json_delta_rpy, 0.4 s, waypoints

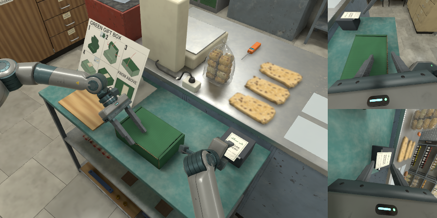R 804 -341 122, 77 0 -64, 64 0 77, 61. L 660 -28 93, 3 -74 -67, -99 -12 9, 66. Base. Camera 254 -506 933, 52 43 -74, 65 -76 0

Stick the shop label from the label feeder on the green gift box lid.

{"right": {"position": {"x": -0.2, "y": 0.1, "z": -0.8}, "rotation": {"roll": 0.1, "pitch": 0.0, "yaw": 0.0}}, "left": {"position": {"x": 5.6, "y": 35.7, "z": 43.2}, "rotation": {"roll": -0.2, "pitch": -0.6, "yaw": 3.8}}, "base": {"forward": -0.1, "left": 0.0, "turn_left": 0.0}}
